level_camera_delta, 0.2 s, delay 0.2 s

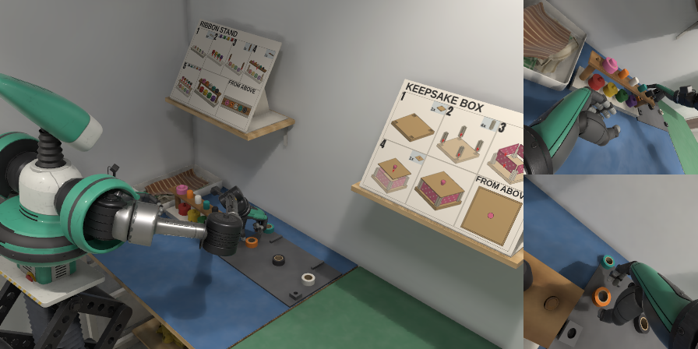R -26 1113 1652, -1 100 1, 71 0 70, 56, tips 15 11 125, 24 82 125, 7 82 125, -10 41 66, -22 40 60. L -364 1075 1731, 71 24 -66, -61 -26 -75, 22, tips 15 -28 124, 21 -66 126, 4 -66 125, -13 -66 122, -27 -68 109. Base. Camera 1165, 0 47 88, 100 -1 0

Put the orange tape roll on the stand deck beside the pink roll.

R501516501500500500501t500500500i500500500m500500500r500500500l500500499 L500500500500500500501i500500499m500499500l500500500 B500500500
